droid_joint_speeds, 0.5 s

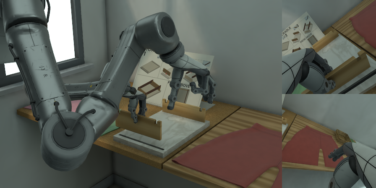R joints 0 45 1 141 35 -94 33, 472 -385 323, 0 0 -100, 100 0 0, 104, tips 9 -10 133, 26 112 135, 7 113 135, -11 44 72. L joints 10 1 -52 98 -30 -97 78, 485 17 112, 1 1 -100, -88 -47 -2, 5, tips 17 -40 134, 26 -61 135, 7 -61 135, -11 -47 60. Torso joints 921. Base. Camera -22 -1187 672, 38 87 -33, 91 -40 -2

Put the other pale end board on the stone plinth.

[0.00, 0.00, 0.00, 0.00, 0.00, 0.00, 0.00, 0.00, 0.000, 0.000, 0.000, 0.000, 0.000, 0.000, 0.000, 0.000, 0.000, 0.000, 0.000, 0.000, 0.06, -0.04, -0.07, -0.06, 0.04, -0.06, 0.08, 1.00, 0.000, 0.000, 0.000, 0.000, 0.000, 0.000, 0.000, 0.000, 0.000, 0.000, 0.000, 0.000, -0.001, 0.000, 0.000, 0.000]
